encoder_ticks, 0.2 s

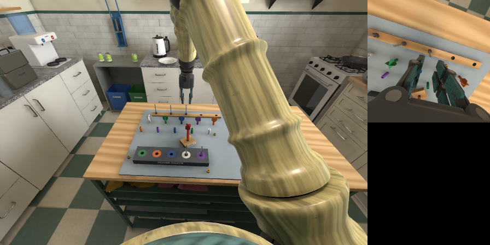R joints 133 -4 -19 87 21 -52 1, 832 -342 150, -2 1 -100, -42 -91 0, 30. Torso joints 678. Base. Head -23 41. Camera 129 -33 635, 70 -29 -66, -38 -92 0
3567,2000,1836,3035,2287,1457,2063,30,678,0,0,2048,1792,2515

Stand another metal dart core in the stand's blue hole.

3532,2007,1826,2988,2296,1450,2059,30,679,0,0,2048,1792,2515
